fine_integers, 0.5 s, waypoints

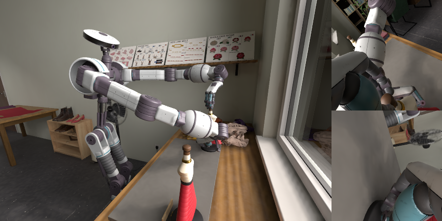R 763 -91 853, 22 63 -74, -94 34 1, 0, tips 20 49 151, 26 65 155, 9 55 85. L 797 -56 1138, 1 -2 -100, 50 86 -1, 17, tips 22 -38 153, 34 -76 155, 9 -76 154. Base. Camera 639 -1113 1378, -14 96 -25, 99 14 -4
76347,-9135,85324,-14185,20411,5622,0,1959,4883,15131,2612,6497,15452,885,5472,8487,79720,-5622,113849,8156,30172,-253,1720,2157,-3848,15292,3370,-7634,15465,898,-7583,15429,0,0,0

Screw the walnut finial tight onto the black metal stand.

76331,-9199,84357,-14240,20464,5536,0,2054,5082,15106,2718,6445,15452,890,5458,8344,79710,-5818,113733,12730,28669,-73,259,2544,-7156,14045,3070,-5895,14845,786,-6131,14771,-97,-41,-2
